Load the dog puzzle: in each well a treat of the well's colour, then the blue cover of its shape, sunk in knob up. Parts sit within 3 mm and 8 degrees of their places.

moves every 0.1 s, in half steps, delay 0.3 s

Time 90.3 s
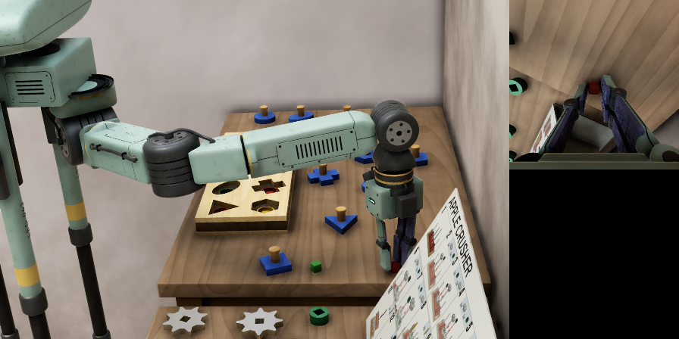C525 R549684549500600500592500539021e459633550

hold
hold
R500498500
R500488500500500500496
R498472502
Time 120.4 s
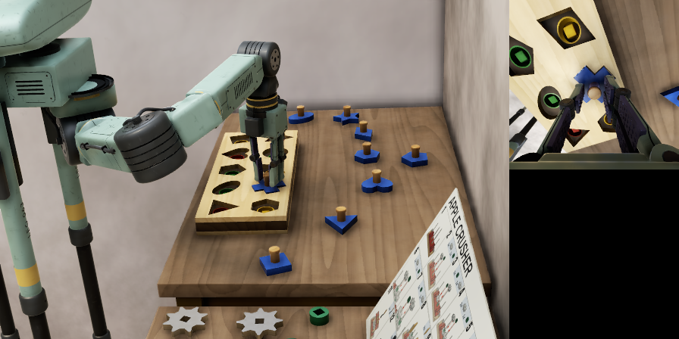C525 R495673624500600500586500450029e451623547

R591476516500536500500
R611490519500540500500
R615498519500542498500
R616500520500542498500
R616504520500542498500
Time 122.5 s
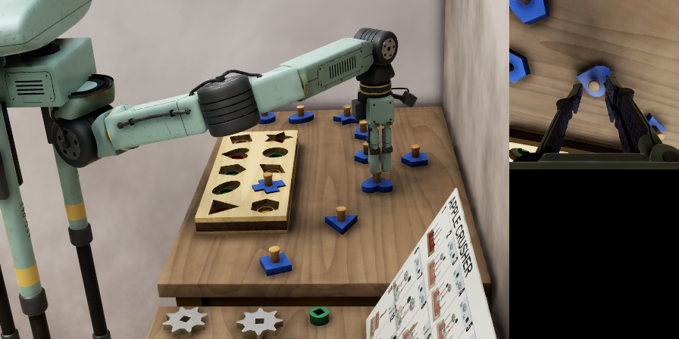C525 R553675634500600500518500402035e482620579

R500512500
hold
hold
R500500500500500500475
hold
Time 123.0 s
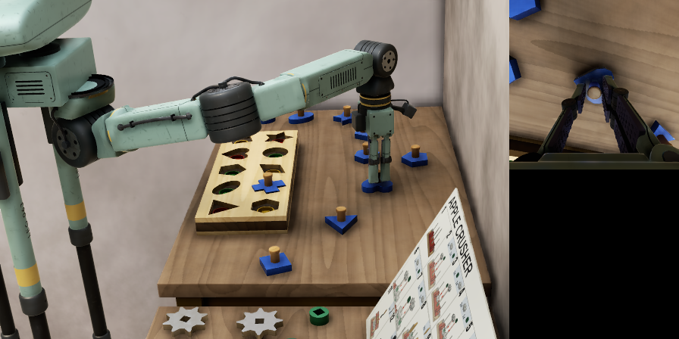C525 R553681634500600500518500402024e482622578

hold
hold
hold
hold
R500498500
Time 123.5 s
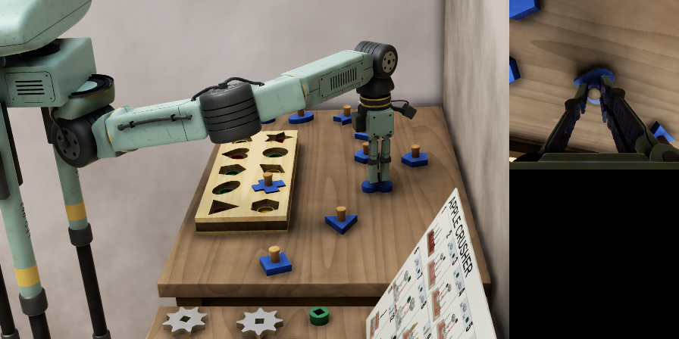C525 R553682634500600500518500402018e482622578

R500488500
R500472500500498500500
R493454503500492500500
R484444507500482500500
R468442515500472500500
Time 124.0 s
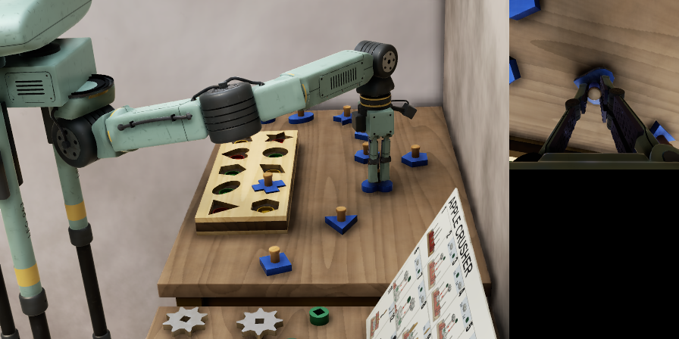C525 R553681634500600500518500402017e482622578

R452448524500464500500
R435460533500460500500
R428474537500460500500e485492482
R426486537500460502500
R424494538500460502500
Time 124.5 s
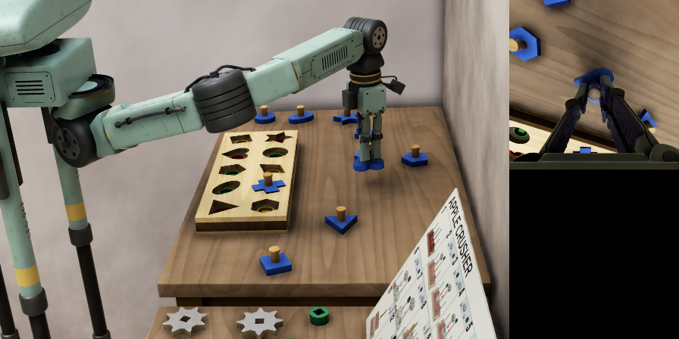C525 R547668637500600500536500407017e480616577

R422498536500462502500
R422498538502462502500
R424500538502460502500
R424500538500460502500
R424500538500460502500
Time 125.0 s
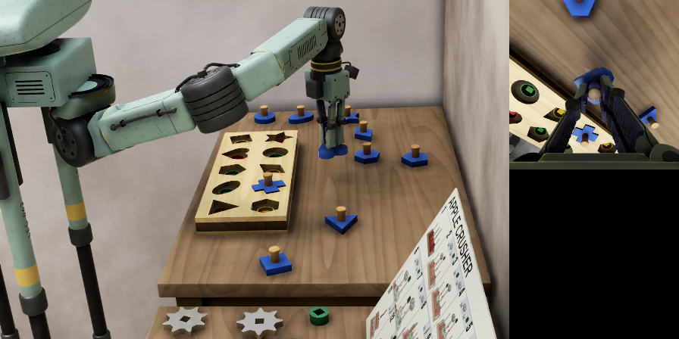C525 R528664646501600499566499425017e476614573

R422500538500460502500
R422500538502460500500
R422500538502460500500
R424500538500462502500
R424504538500462502500
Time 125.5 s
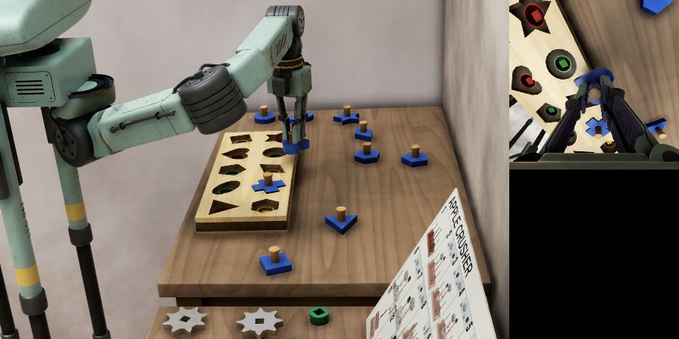C525 R508664656500600500588499452017e476614573

R424506538500460502500
R426510537500460500500
R438514531500460500500
R452518524502462502500
R472520514502470502500
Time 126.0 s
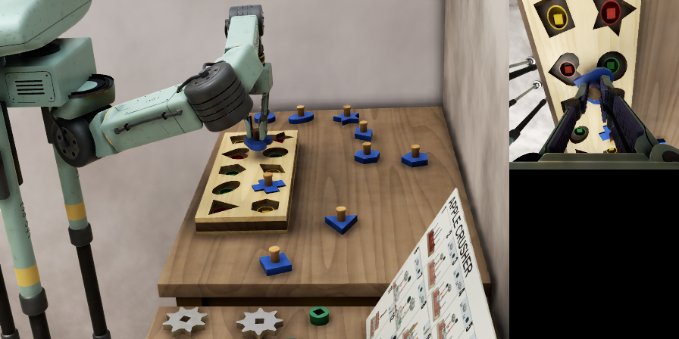C525 R488665666501600500599499485017e478614576

R486518507500478502500
R498510502500490500500
R500504500
R500500500
hold
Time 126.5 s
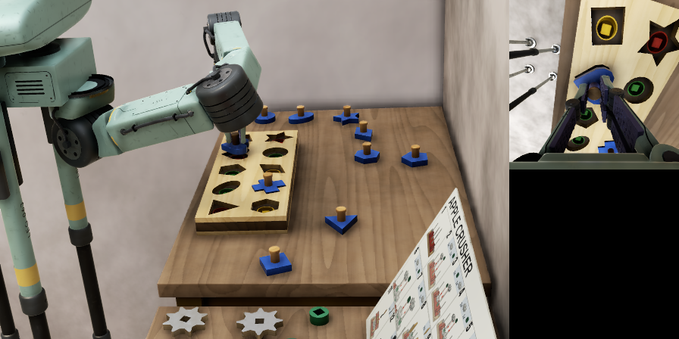C525 R478669671500600500599500515017e482617581

hold
R500504500
R500508500
R500510500
R500512500
R500514500
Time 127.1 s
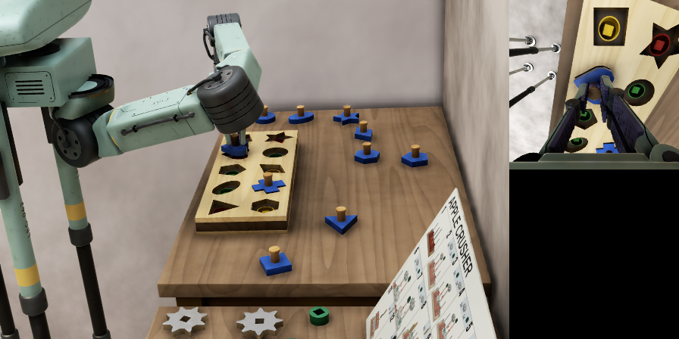C525 R478670671500600500599500516017e483618581

R500514500
R500512500
R500508500500500500512
R500504500
hold
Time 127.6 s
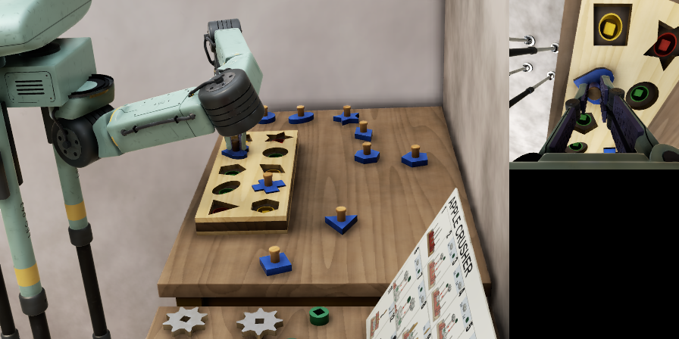C525 R478673671500600500599500516017e483619581

hold
hold
hold
R500488500
R502474500
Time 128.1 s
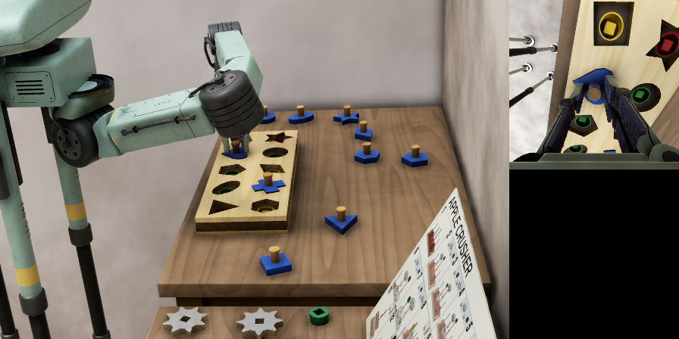C525 R478674671500600500599500516029e483619581

R508458500
R522452501500500500506
R551458501
R580472501
R598488501e511516513
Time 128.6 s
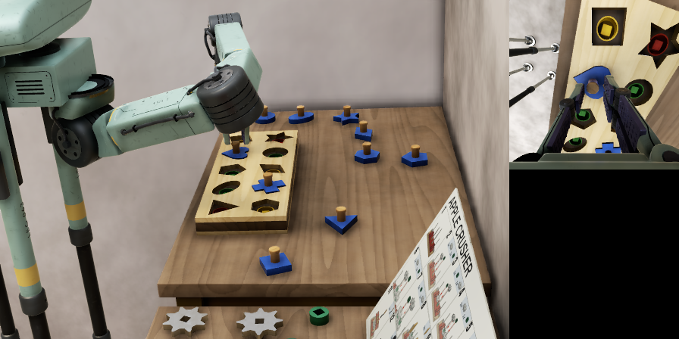C525 R479668671500600500599500516029e483618581

R608498502
R612502503
R613500501
R612500503
R610502502
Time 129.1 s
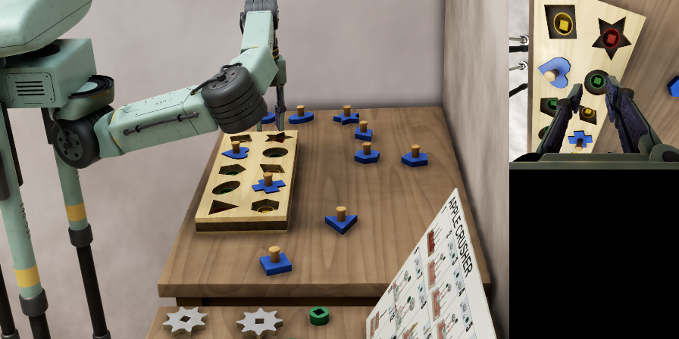C525 R501663671499600500599501516035e484619584

R612502503
R608504502
R608510504
R606520503
R592536502
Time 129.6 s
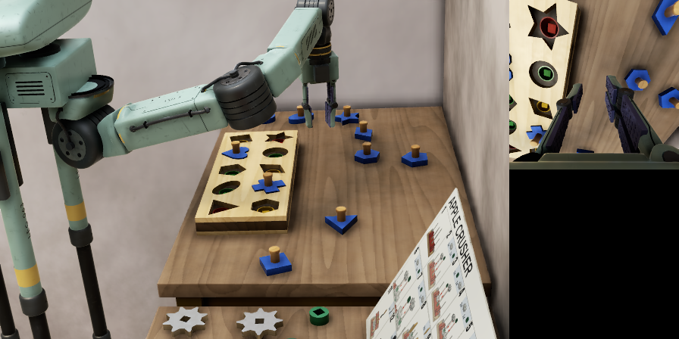C525 R529663672499600500599501516035e489621592

R573546502
R547546502
R520536502
R506520501
hold
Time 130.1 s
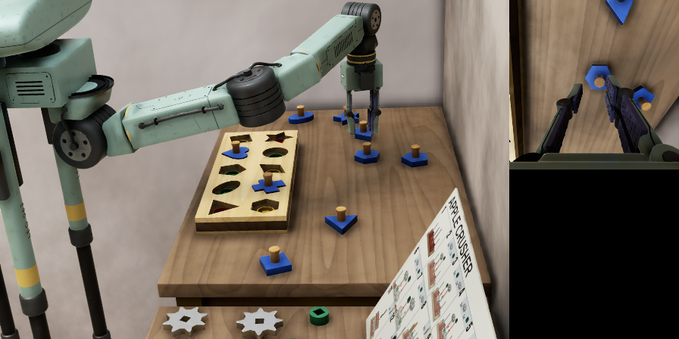C525 R552671672499600500599501516035e493625605

hold
hold
R498512500
R498522498
R498532498
R500530500500502500489
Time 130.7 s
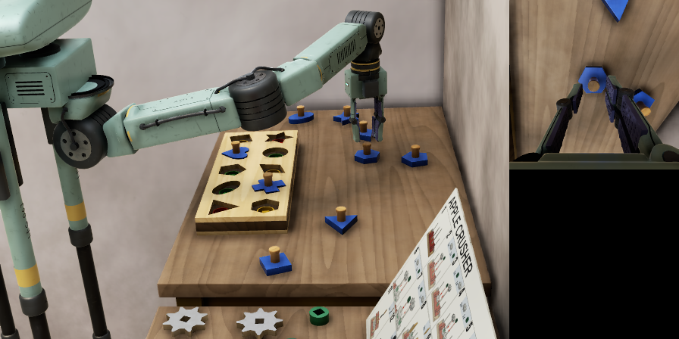C525 R553674672500600500599500516035e494627605

R500522500
R500512500500500500500
R500506500
hold
hold
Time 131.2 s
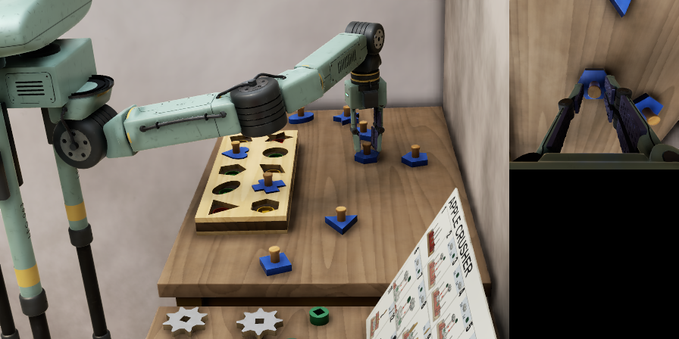C525 R553681672500600500599500515028e494630604

R500500500500500500476
hold
hold
hold
hold
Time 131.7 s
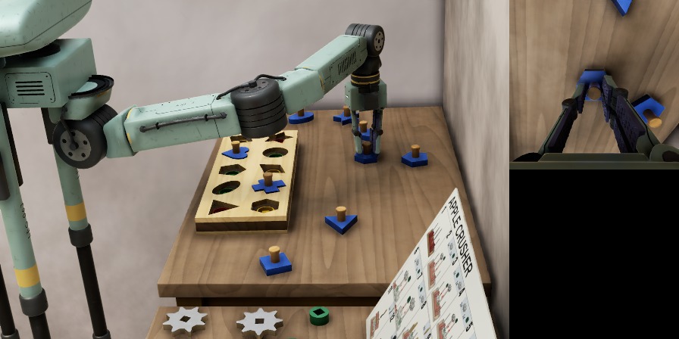C525 R553682672500600500599500516023e494631604

hold
hold
hold
R500492502
R500480502
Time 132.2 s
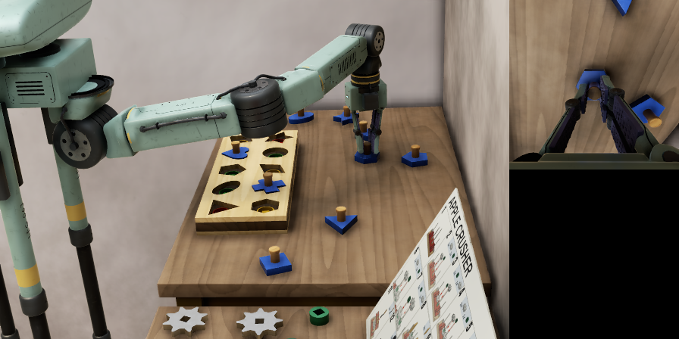C525 R553682672500600500599500516017e494631604

R497454497
R490428488500504500500
R476414470500508500500
R458418450500510500500
R442438430500514500500
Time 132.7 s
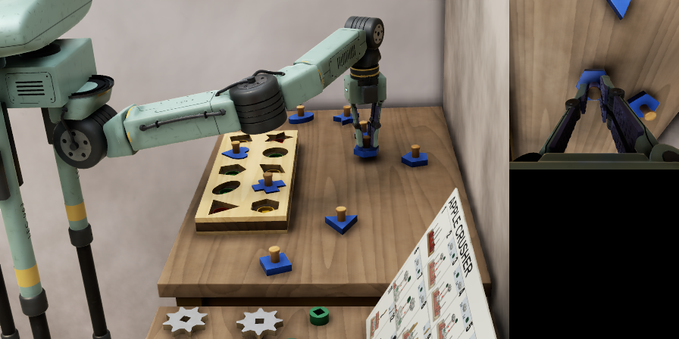C525 R552676672500600500599500516017e494629604

R432460417500520502500
R425480412500524502500
R424492409500528502500
R424500409500532502500e442504403
R424502409501536504500
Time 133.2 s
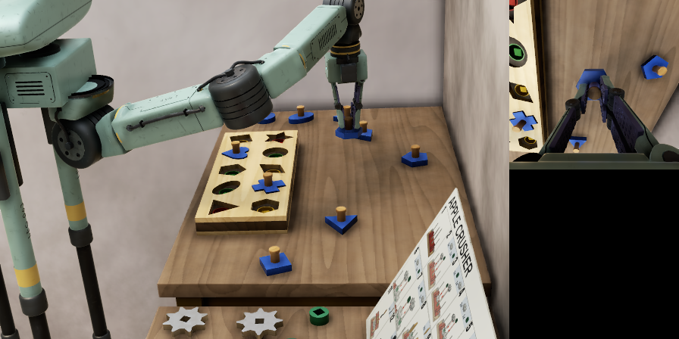C525 R539660657501600500600499503017e487619589

R425502412501538504500
R422500409500540502500
R420500406500538502500
R422502407500536502500
R424506409500532502500
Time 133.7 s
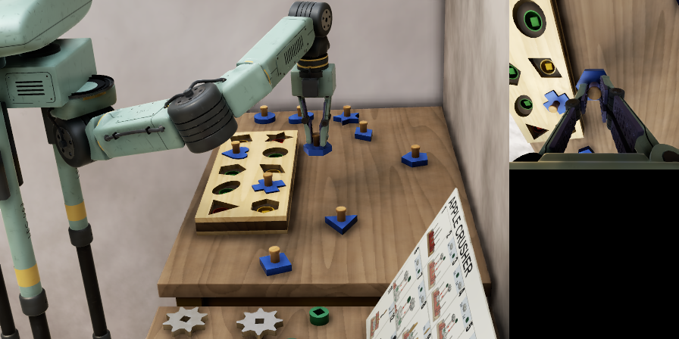C525 R520659634500600500596500474017e471619565

R425510412500526502500e384484439
R430522417500520502500e385486448
R437538424500516502500
R454548447500512502500
R477544472500508502500
